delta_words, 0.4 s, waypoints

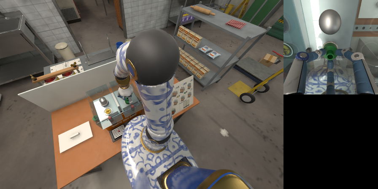R -95 600 356, 1 100 0, 100 -1 -1, 32, tips 0 -24 146, 19 13 146, -22 12 147. Base. Camera 879, 0 84 55, 100 0 0

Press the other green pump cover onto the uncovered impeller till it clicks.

R left 1 up 28 open 4t500498501i503500501m499501500 B500501500
